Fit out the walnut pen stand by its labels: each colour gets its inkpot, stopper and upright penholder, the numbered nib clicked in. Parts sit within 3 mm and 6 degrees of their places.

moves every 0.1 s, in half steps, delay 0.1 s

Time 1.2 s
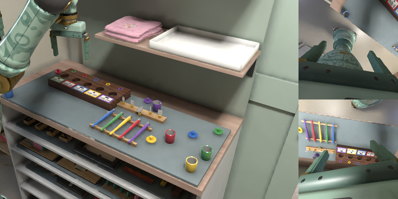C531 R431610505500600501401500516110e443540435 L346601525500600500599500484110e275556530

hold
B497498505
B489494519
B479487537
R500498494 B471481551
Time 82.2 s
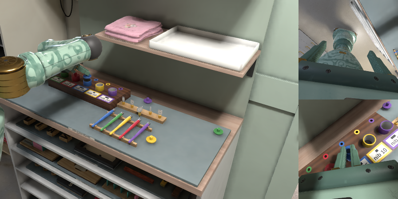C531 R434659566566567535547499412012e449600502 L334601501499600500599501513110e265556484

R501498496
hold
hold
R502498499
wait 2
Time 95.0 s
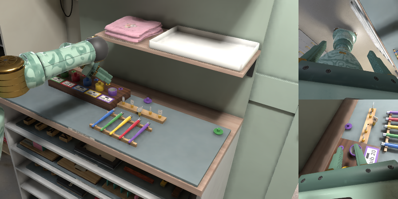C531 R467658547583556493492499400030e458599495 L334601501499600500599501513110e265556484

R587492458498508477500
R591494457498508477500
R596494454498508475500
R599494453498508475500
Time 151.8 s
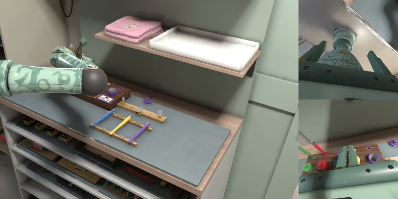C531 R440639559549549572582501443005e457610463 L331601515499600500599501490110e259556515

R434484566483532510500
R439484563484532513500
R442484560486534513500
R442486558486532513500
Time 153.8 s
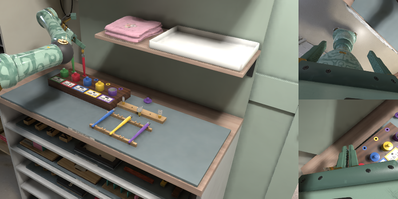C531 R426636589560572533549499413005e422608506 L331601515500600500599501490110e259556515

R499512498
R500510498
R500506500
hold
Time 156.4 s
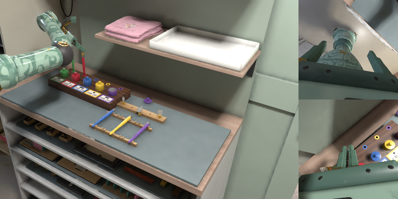C531 R426639589560573533549499413005e422610506 L331601515499600500599501490110e259556515

R500486500
hold
hold
hold
R499506498
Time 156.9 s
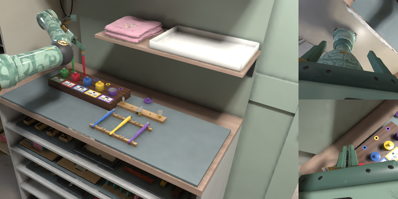C531 R426638589560573533549499413005e422609506 L331601515500600500599501490110e259556515

R499512498
R500510498
hold
hold
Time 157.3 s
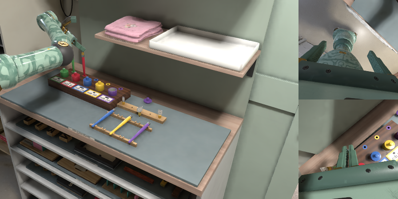C531 R426639589560573533549499413005e422610506 L331601515500600500599501490110e259556515

R498500500
R498500500500500500525
hold
R500500498
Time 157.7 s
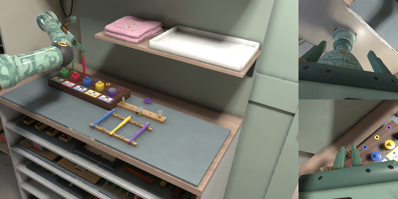C531 R426639589560573533549499413030e422610506 L331601515500600500599501490110e259556515

hold
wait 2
R500496500
R500478498
R500458498500500498500e500478502
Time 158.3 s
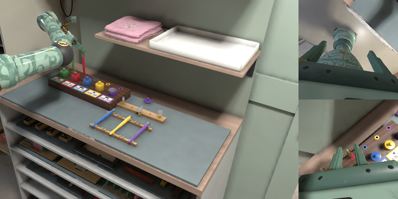C531 R426637589560573533549499413030e422609506 L331601515499600500599501490110e259556515

R504446491503500497500e509472498
R511448480504498493500
R530478454510494486500
R547510429514492479500
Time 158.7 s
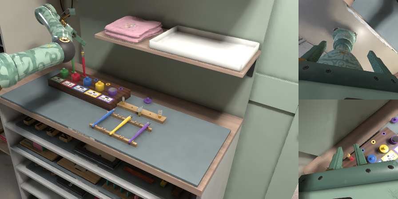C531 R430630582565566539551500414030e428606502 L330601515500600500599500490110e259556515

R557530413514492477500
R559534414516490477500
R560536416514490479500
R566538420513492481500
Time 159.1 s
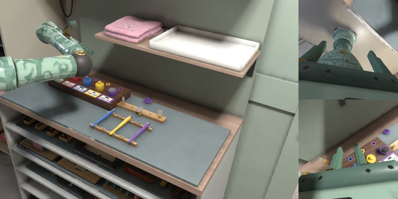C531 R441635567571551549557500418030e446612484 L331601515500600500599500490110e259556515

R572542425510496484500
R577542433509496488500
R581544442
R587544450
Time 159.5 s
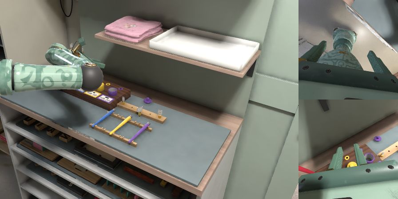C531 R457644552573541554559500419030e457612464 L331601515500600500599500490110e259556515

R592544461498502501500
R596546471495504505500
R599548482491506512500
R601546490487508517500
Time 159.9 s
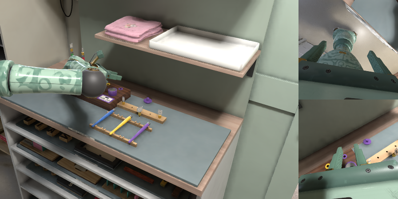C531 R478654546573546551557500418030e460610453 L331601515500600500599500490110e259556515

R599544498487510519500
R598542504486510521500
R587538505486510521500e495498530
R575532504489508518500
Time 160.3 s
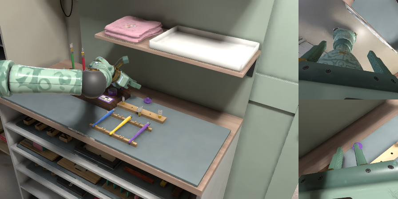C531 R499663546569561540551500414030e459610455 L331601515500600500599501490110e259556515

R555522503493506513500
R534516502496504509500
R516506502497502505500
R504500501
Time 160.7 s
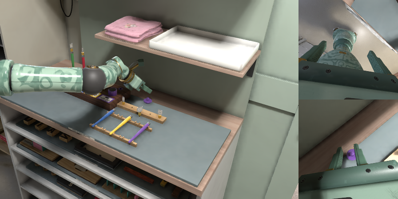C531 R508667546565567536548500412030e458611459 L331601515500600500599501490110e259556515

hold
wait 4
R498500500
hold
R498498500
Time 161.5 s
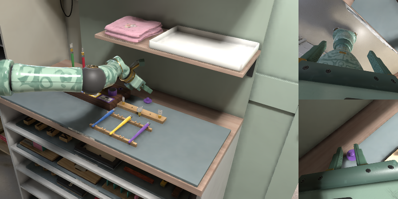C531 R507667547565567536548499412030e458611459 L331601515499600500599501490110e259556515

hold
hold
R501514496
R504528493
R503536495
